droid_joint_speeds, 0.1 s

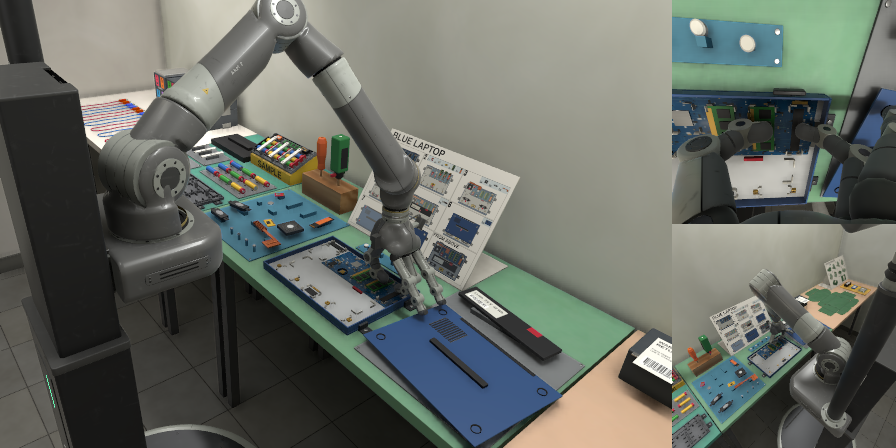R joints -18 51 -40 110 39 42 24, 549 -144 18, 0 -7 -100, 3 -100 7, 27, tips 0 -26 156, 30 124 157, 0 24 160, -30 124 157. Torso joints 785. Base. Camera -225 -868 737, 56 68 -47, 79 -61 5

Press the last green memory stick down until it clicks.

[0.00, 0.04, 0.01, 0.00, 0.04, -0.07, 0.01, 0.81, 0.000, 0.000, 0.000, 0.000, 0.000, 0.000, 0.000, 0.000, 0.000, 0.000, 0.000, 0.000, -0.001, 0.000, 0.000, 0.00]
